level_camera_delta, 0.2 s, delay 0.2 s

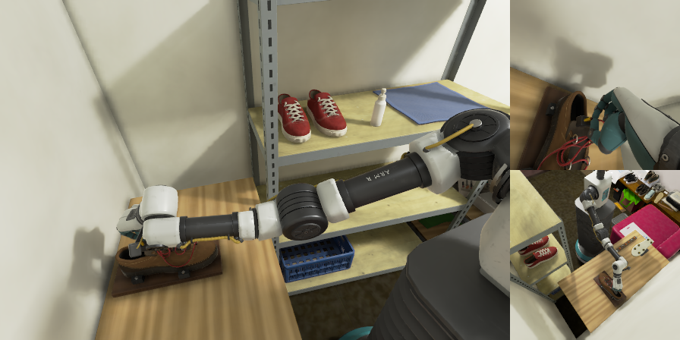R -354 586 456, -7 97 22, -98 -11 19, 0, tips 18 38 106, 20 50 107, 7 44 64, -10 42 57, -21 41 52. Base. Camera 734, -4 62 78, 100 6 0

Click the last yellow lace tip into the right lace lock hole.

R500496498500500499500t500504498i500496498m500500500r500500500l500500500 B500500500
